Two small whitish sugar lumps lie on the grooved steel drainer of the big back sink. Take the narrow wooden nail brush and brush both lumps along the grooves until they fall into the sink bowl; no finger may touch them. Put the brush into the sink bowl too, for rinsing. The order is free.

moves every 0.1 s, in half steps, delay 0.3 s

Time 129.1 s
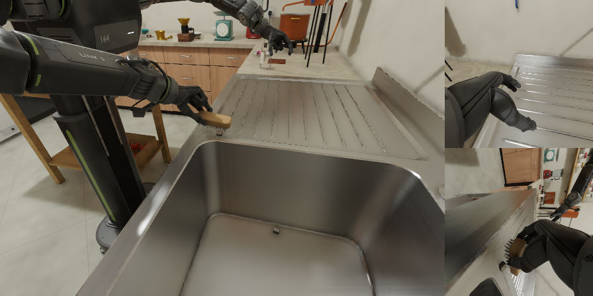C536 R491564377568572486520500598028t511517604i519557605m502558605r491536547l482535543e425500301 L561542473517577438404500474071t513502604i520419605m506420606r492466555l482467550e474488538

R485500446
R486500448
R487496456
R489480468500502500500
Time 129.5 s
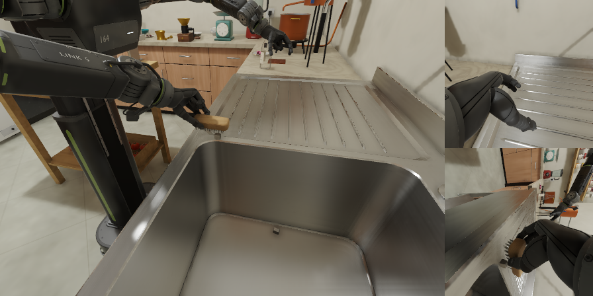C536 R489563370568572486520500598028t511517604i519557605m501558604r491536547l482535543e419498299 L561542473517577438404500474071t513502604i520419605m506420606r492466555l482467550e474488538

R494464477500504500500
R508456463500512500500e465482496
R526458440500522500500e463494498
R542468415500532500500e466502499
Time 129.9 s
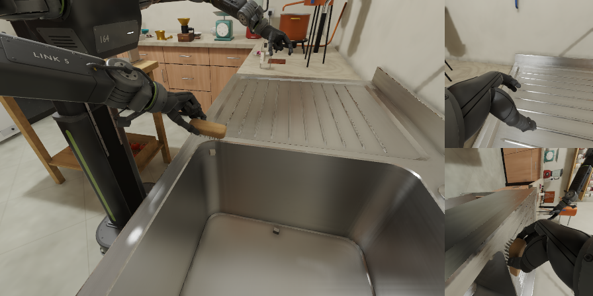C536 R488562363568572486520500598028t512517604i519557605m501558604r491536547l482535543e411495298 L561542472517577438404500474071t513502604i520419605m506420606r492466555l482467550e474488538

R553478399499540498500
R557484391499542498500
R560488388499544498500
R557490391497544499500
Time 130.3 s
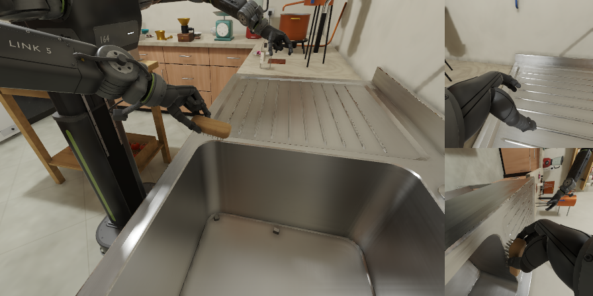C536 R492556354566572479531500595028t512517604i519557605m501558604r491536547l482535543e405493297 L561542473517577438404500474071t513502604i520419605m506420606r492466555l482467550e474488538

R553490399497540499500
R545490416497534499500
R534492435499526498500t505544478i498476490
R520494461499516498500
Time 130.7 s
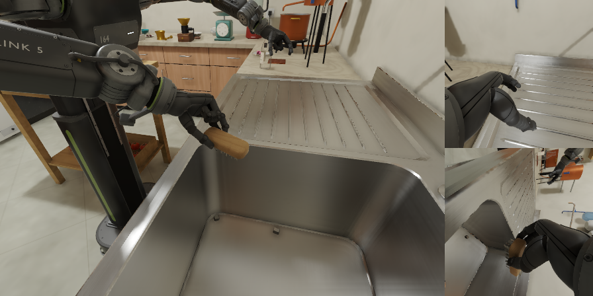C536 R500555338560572466550500587028t512517604i519557605m501558604r491536547l482535543e404493297 L561542473517577438404500474071t513502604i520419605m506420606r492466555l482467550e474488538

R510496480
hold
hold
Rt501538484i503480493m504482492
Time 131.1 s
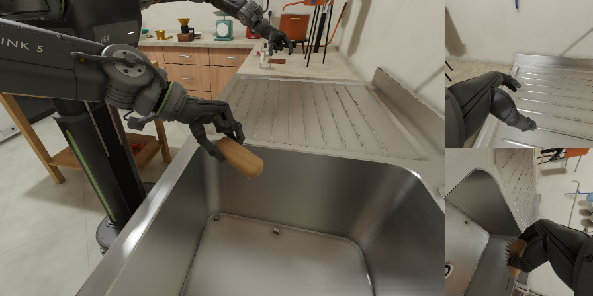C536 R506554326554572456563500577028t512517604i514557605m500557604r491536547l482535543e406493297 L561542472517577438404500474071t513502604i520419605m506420606r492466555l482467550e474488538

Rt499533488i504483495m505485494
hold
Rt500533488i500482494m502485494
Rm499485495
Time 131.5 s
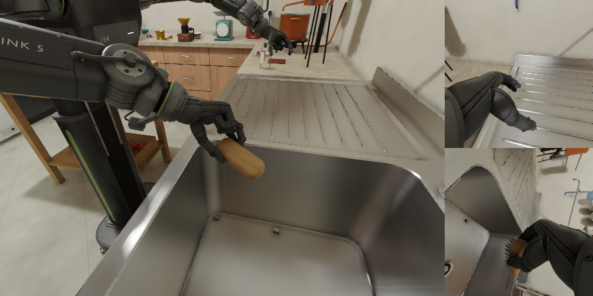C536 R506554325554572455564500577028t512517604i515557605m501557604r491536547l482535543e406493297 L561542473517577438404500474071t513502604i520419605m506420606r492466555l482467550e474488538

R499500503t507533488
hold
Rt511532489m499483493
hold
